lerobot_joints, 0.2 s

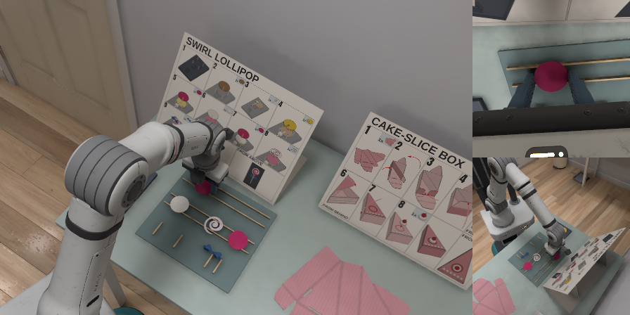R joints -19 26 109 0 44 1, 532 160 20, 1 0 -100, 30 -95 0, 50. Torso joints 375. Camera 150 -272 1053, 41 36 -84, 75 -65 9
{"j1.pos": -18.7, "j2.pos": 26.2, "j3.pos": 109.3, "j4.pos": 0.0, "j5.pos": 44.2, "j6.pos": 1.0, "grip.pos": 45, "t1.pos": 374.6}

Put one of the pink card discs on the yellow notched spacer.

{"j1.pos": -18.7, "j2.pos": 25.6, "j3.pos": 109.2, "j4.pos": 0.0, "j5.pos": 44.9, "j6.pos": 1.0, "grip.pos": 43, "t1.pos": 374.6}
